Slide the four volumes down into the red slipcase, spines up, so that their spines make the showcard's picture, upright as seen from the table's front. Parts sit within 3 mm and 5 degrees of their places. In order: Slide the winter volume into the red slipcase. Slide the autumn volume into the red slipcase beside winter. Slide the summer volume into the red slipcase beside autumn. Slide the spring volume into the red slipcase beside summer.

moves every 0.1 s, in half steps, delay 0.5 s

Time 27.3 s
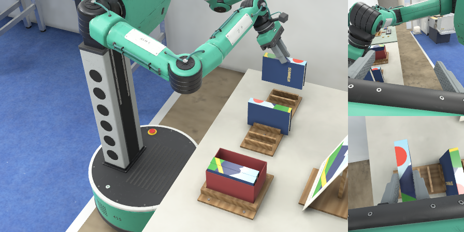C542 R575781621551582474455500411025e484748565 L549753687444507418421526556110e529809783

R445498396501500504500
R445496396
R443496397501502502500
R443498397501502502500
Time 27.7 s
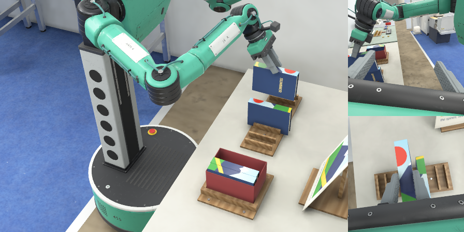C542 R563778598549583475455500411025e465746550 L549753687444507418421526556110e529809783

R445498396
R445496396500500503500
R446496398
R446496398501500502500
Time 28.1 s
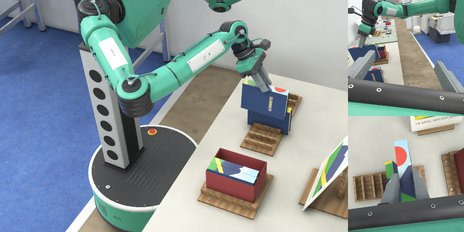C542 R552778576548584476455500411025e444746540 L549753687444507418421526556110e529809783

R448498403e435490494
R457496422e449486496
R468494446
R484494472
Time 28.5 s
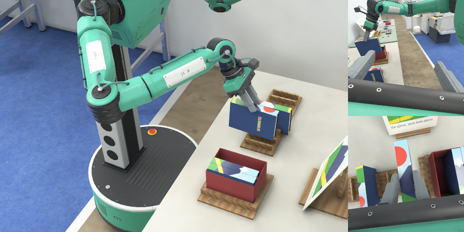C542 R540778552546586476454500411025e425745536 L548752687444507418421526556110e529809783

hold
hold
hold
hold
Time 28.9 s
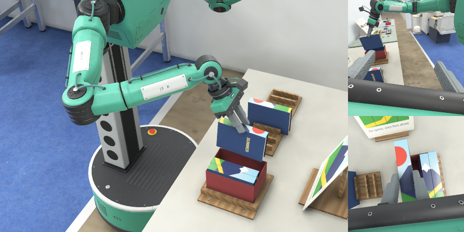C542 R530778533546586477455500411025e413743535 L548753687444507418421526556110e530809783

hold
R498496504
hold
R498496504
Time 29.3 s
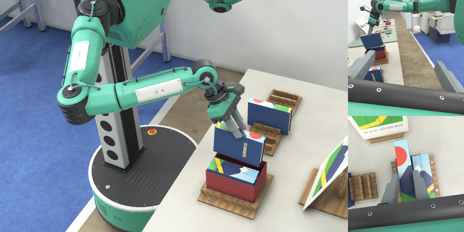C542 R529778531546586477454500411025e412742535 L549752687444507418421526556110e530809783

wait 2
R500510503501500502500
R500524503
R500526503
R497520502
R500514500
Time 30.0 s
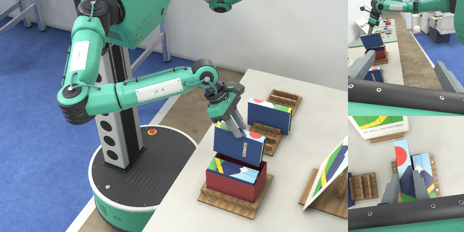C542 R529778531546586477454500411025e412743535 L548752687444507418421526556110e530809783

R504510499
R503514500498500497500
R495526504496500495500
R488544504495500491500
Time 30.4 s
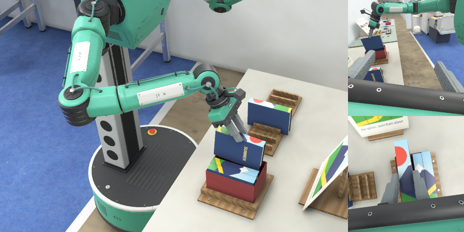C542 R529784531545586477454500411025e412744535 L549753687444507418421526556110e530809783

R484558502494500489500
R487562500
R493558498499500498500
R497544500
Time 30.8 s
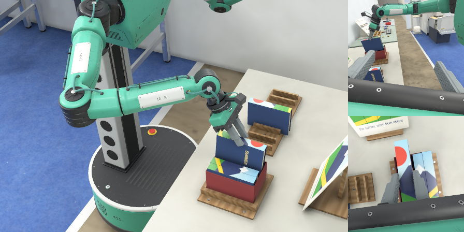C542 R530788531546585476454500411025e412746535 L549753687444507418421526556110e530809783

R496528501
R496512501
hold
hold
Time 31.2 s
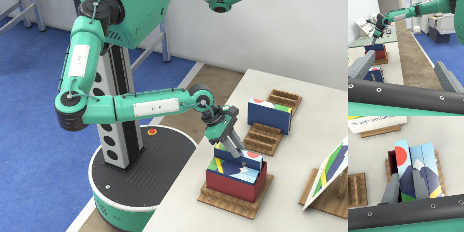C542 R528802530551582474454500411025e408750536 L548752687444507418421526556110e530809783

hold
hold
R498498501500500500510
hold
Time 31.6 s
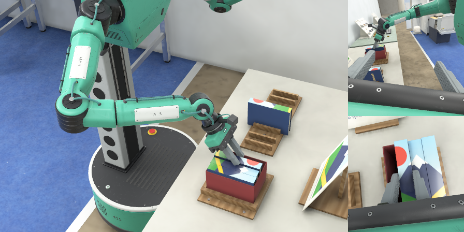C542 R528806530551582474454500411025e407752536 L548752687444507418421526556110e530809783

R498494501
R501472504
R507448512500500500509
R526440543503500508500
R547446577508500517500e587486498
R560468598512500526500
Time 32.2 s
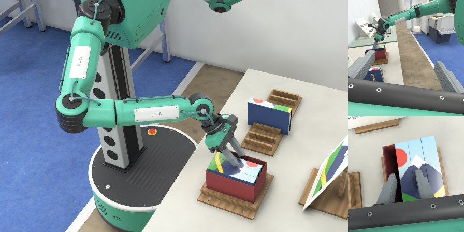C542 R528806530551582474454500411035e407752536 L548752687444507418421526556110e530809783

R565486607515500529500
R564496610516500531500
R564496610516500531500
R564496610516500531500
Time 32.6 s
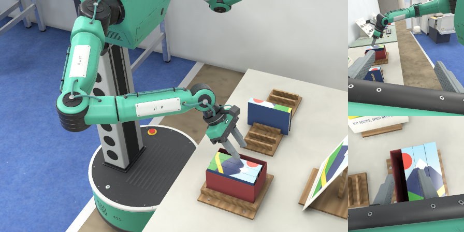C542 R532796536548585476454500411044e417749536 L548752687444507418422527556110e530809783

R563496608515500529500
R562496606515498529500
R558496602514500525500e613492572
R549494583509500515500e585488561
